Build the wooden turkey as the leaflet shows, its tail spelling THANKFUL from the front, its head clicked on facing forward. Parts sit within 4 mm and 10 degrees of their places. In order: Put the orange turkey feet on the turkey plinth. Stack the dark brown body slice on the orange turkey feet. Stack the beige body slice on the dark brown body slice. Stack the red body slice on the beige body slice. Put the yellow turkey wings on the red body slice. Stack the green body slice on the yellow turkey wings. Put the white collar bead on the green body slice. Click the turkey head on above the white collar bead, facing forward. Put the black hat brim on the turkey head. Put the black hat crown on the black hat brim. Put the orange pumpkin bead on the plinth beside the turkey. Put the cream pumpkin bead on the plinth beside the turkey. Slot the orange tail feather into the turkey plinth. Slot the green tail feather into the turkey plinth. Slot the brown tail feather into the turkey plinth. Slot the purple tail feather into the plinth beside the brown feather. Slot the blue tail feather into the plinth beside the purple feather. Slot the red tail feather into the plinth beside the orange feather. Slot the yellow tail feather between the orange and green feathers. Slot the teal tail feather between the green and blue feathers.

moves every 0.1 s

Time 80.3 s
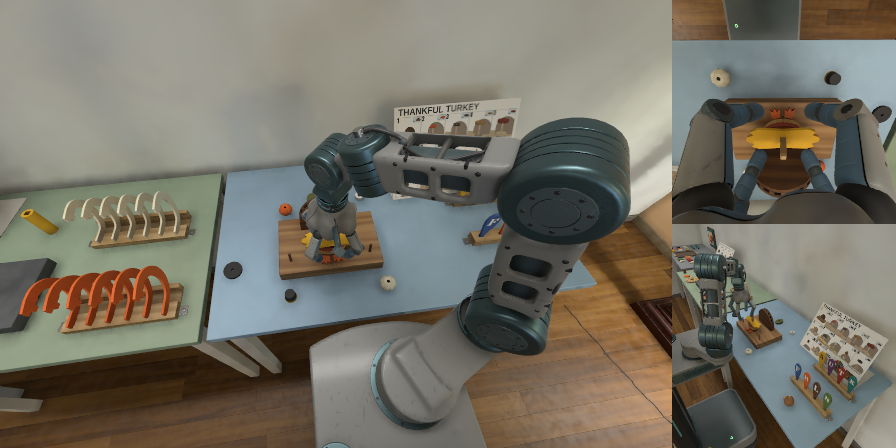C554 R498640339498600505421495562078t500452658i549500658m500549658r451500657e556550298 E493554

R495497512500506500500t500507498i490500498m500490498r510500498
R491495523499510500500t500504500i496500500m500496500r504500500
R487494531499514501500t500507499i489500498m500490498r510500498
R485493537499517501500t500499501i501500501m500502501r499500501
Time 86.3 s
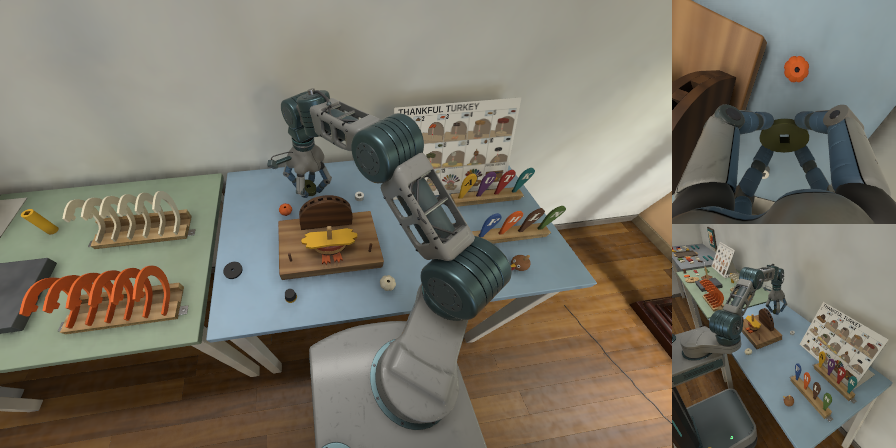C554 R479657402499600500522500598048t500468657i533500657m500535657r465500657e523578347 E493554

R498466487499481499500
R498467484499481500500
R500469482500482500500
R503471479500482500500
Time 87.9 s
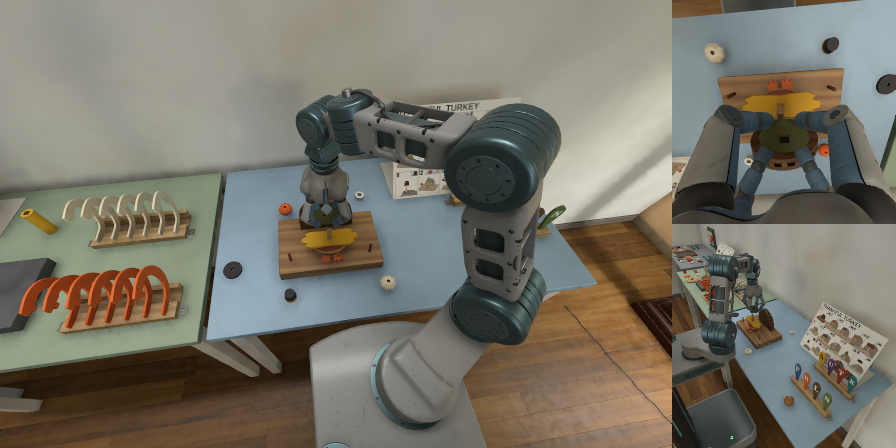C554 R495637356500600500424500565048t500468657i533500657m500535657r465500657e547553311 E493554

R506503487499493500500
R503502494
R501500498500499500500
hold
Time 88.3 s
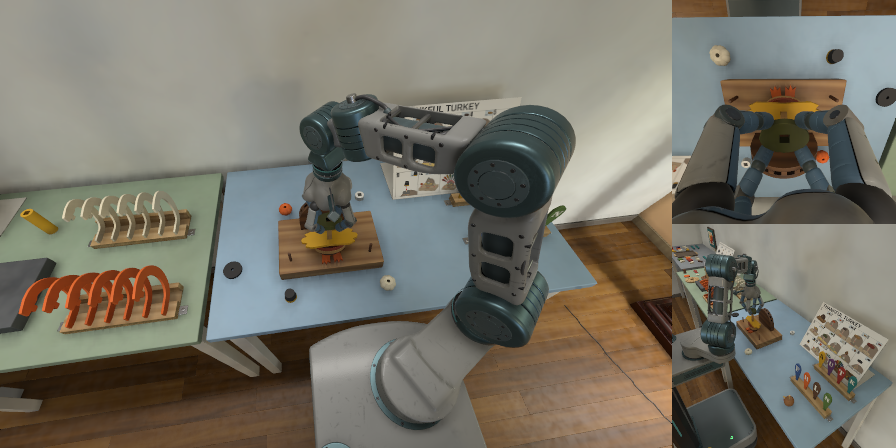C554 R497638353500600499421500562048t500468657i533500657m500535657r465500657e550552309 E493554

hold
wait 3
R500502500
R500505500500501500500e498504499
R500508499
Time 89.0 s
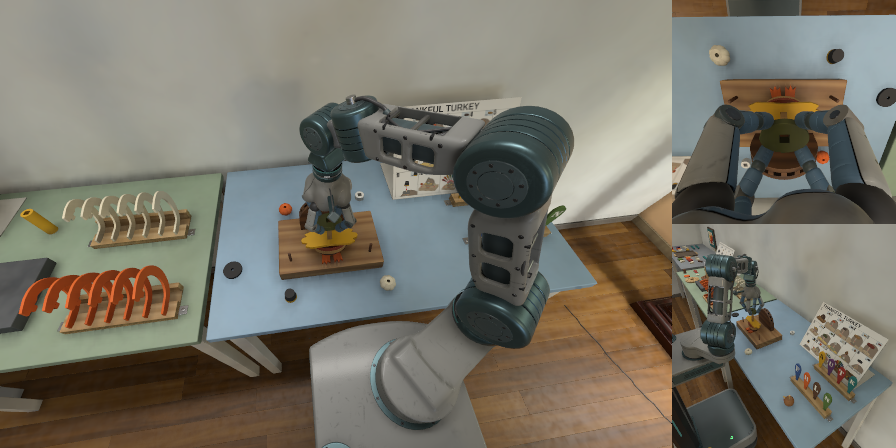C554 R497639353500600499422500562048t500468657i533500657m500535657r465500657e549553309 E493554

R501510499500501500500
R500515500
R500520500
R500525499
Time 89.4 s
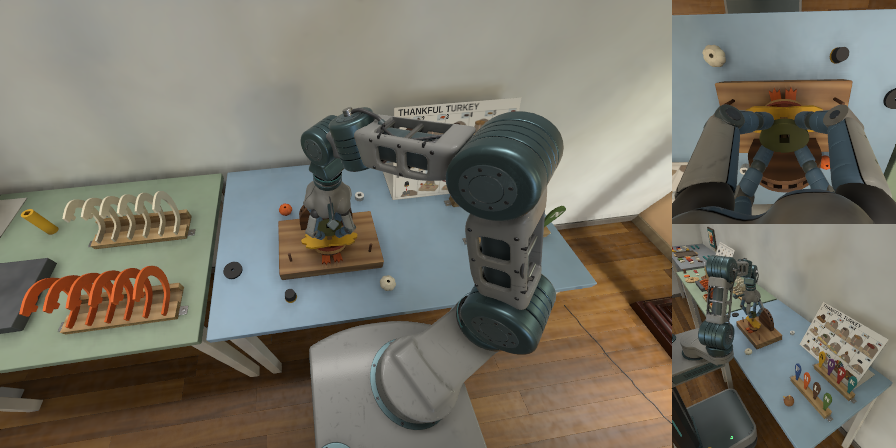C554 R497645353500600499422500563048t500468657i533500657m500535657r465500657e548555310 E493554

R500527500
R500520500
R500510500t500506498i488501496m499488496r512501496
R500503500t500502500i496500499m500496499r504500499
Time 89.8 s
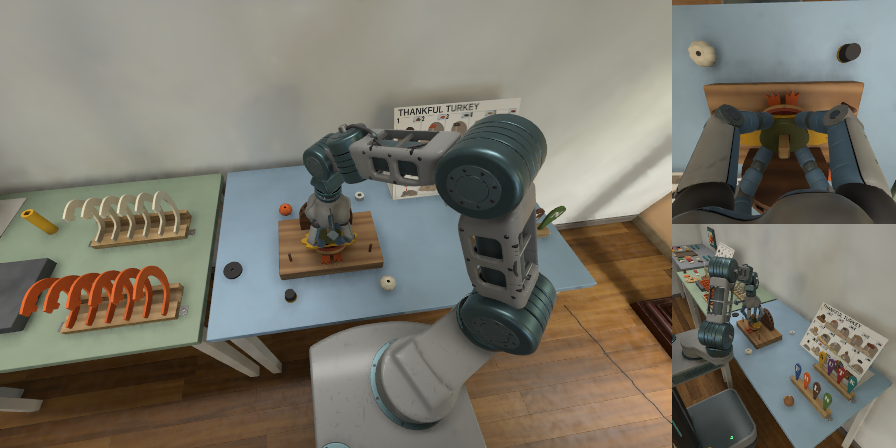C554 R497654353500600499422500563048t500468657i533500657m500535657r465500657e546556311 E493554

R500501500t500499500i501500500m500501500r499500500
Rt500497500i503500500m500503500r497500500
Rt500495500i505500500m500505500r495500500
Rt500490500i510500500m500509500r491500500
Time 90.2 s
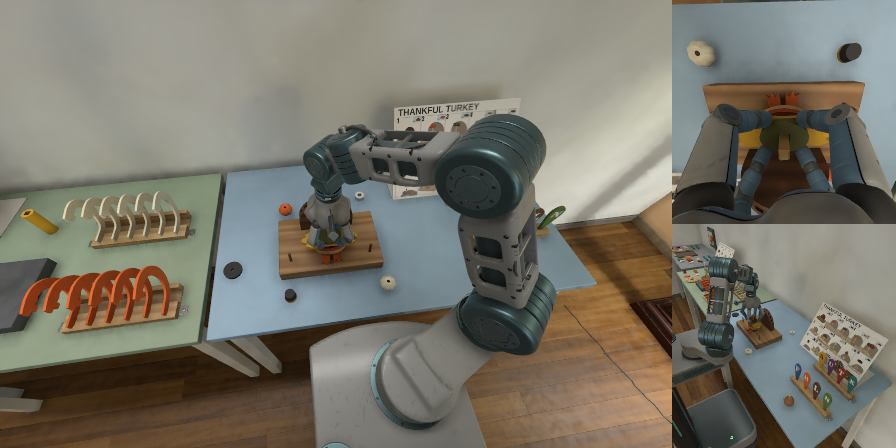C554 R497654353500600499422500563055t500465657i536500658m500538657r462500657e546557311 E493554

Ri508500500m500506500r494500500
Rm500503500
hold
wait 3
R500496500
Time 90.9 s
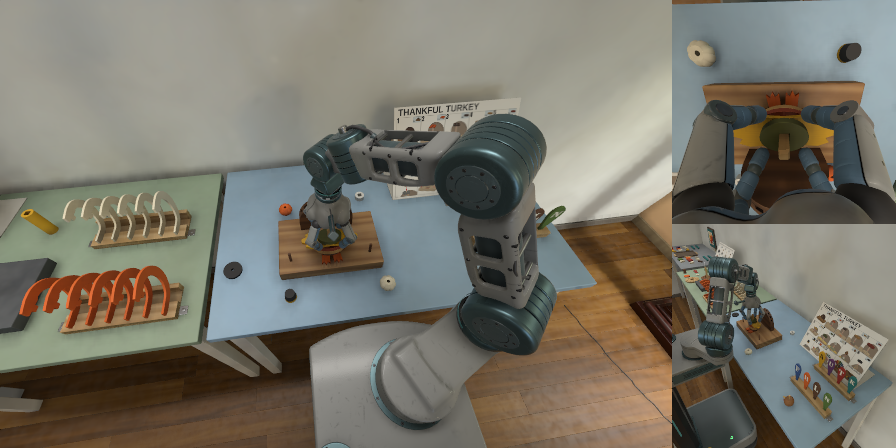C554 R497654353500600499422500563069t500456657i544500658m500544658r456500658e546557311 E493554

R500491500
R501480500
R503471502
R510468509
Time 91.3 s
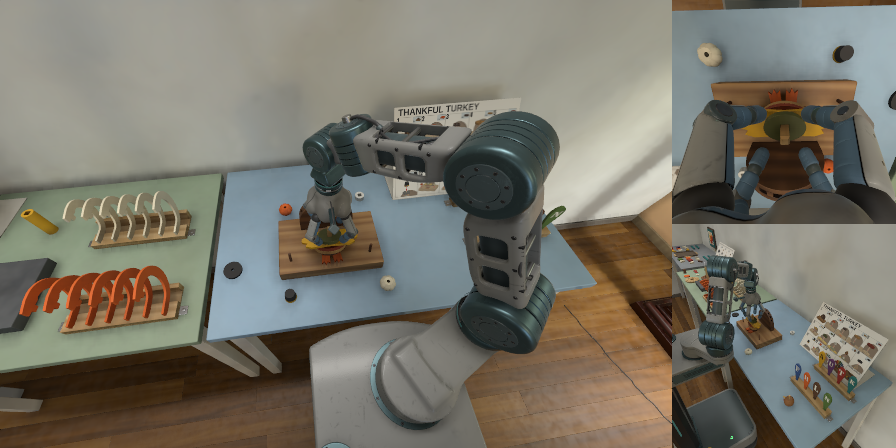C554 R497646354499600500422500563069t500456657i544500658m500544658r456500658e548554310 E493554

R518470518t500505500i494500500m500494500r506500500
R527479529t500511500i488500500m500488500r512500500
R532490538t500503500i498500499m500498499r502500499
R532503543t500504499i493500498m500493498r507500498
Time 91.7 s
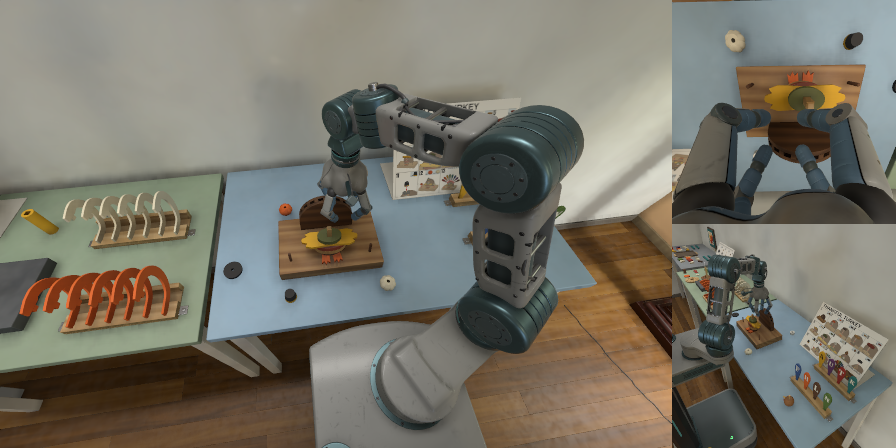C554 R508637365499600499422500563054t500464657i536500658m500536657r464500657e553554312 E493554

R530511545501500499500t500504500i496500500m500496500r504500500
R526519546t500504499i494500499m500494499r506500499e499515526
R522524546501499500500t500506499i491500498m500491498r509500498e498519530
R517530544t500502501i499500501m500499501r501500501e496521533
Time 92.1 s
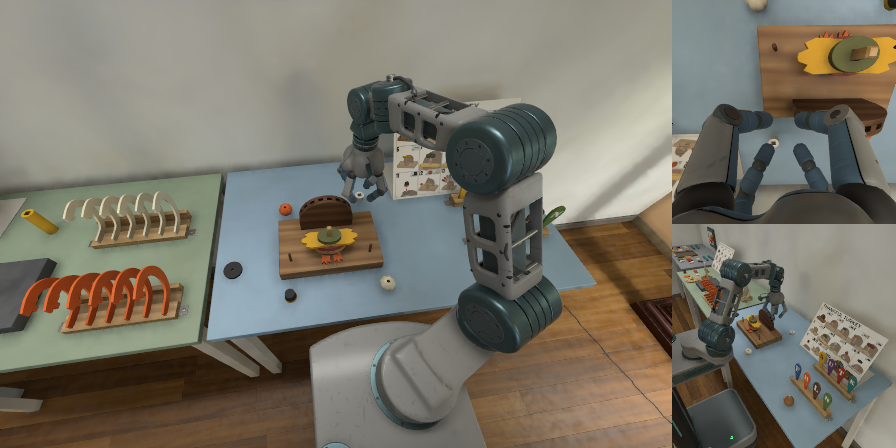C554 R519644384500600499422500562045t500467656i531500656m500531656r469500656e553560324 E493554

R512534543t500501500i497500500m500498500r502500500e494522534
R506538542t500498501i503500502m500503502r497500502e491525536
R502540540t500499501e490529535
R499541537t500500501
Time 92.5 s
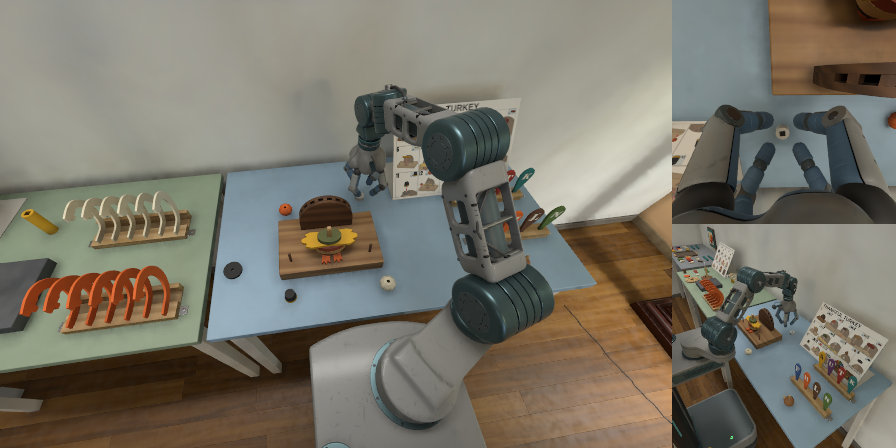C554 R523659402500600499422500562045t500468657i531500657m500531657r469500657e550571339 E493554

R498539533
R497530525502499500500i501500500
R497520516
R498509507
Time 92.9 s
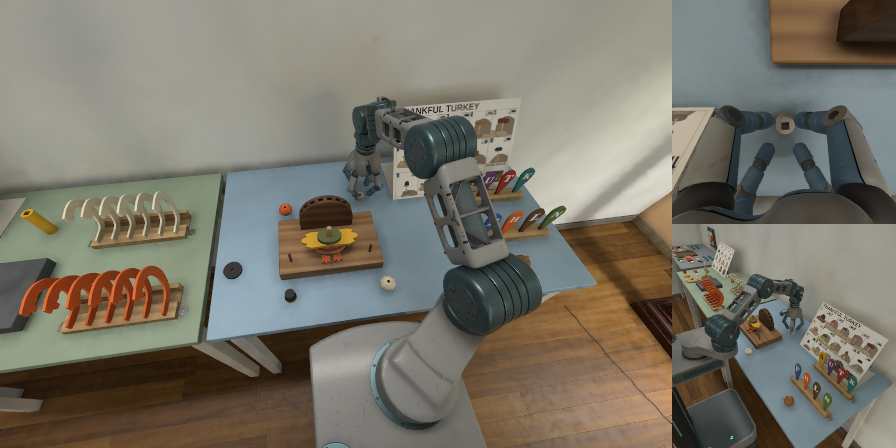C554 R523672413500600499421500561045t500468658i532500658m500532658r468500658e546580350 E493554

hold
hold
hold
hold
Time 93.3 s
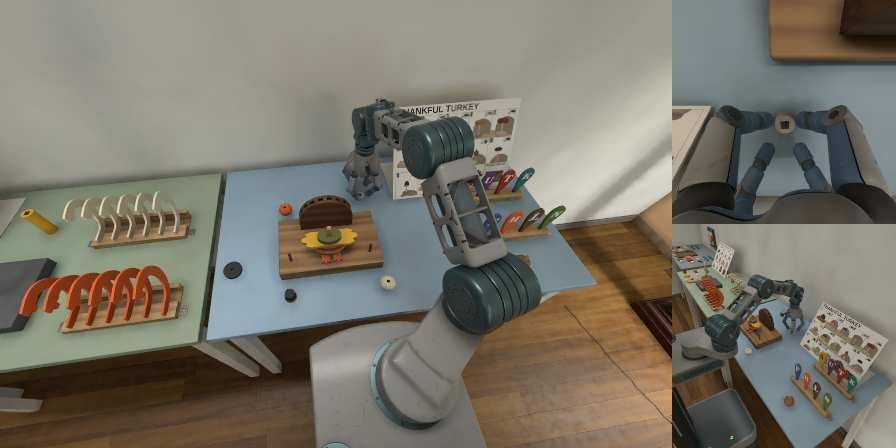C554 R523672413500600500421500561045t500468658i532500658m500532658r468500658e546581350 E493554

R499505499
R499511499
R499517499
R499518499500501499500
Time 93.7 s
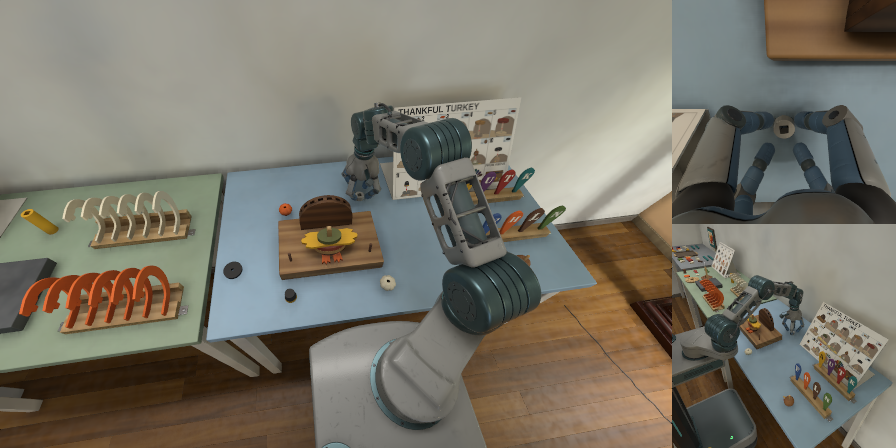C554 R523676413500600500421500561045t500468658i532500658m500532658r468500658e546582351 E493554

R500514499
R500508500500500500500
R500503500
hold
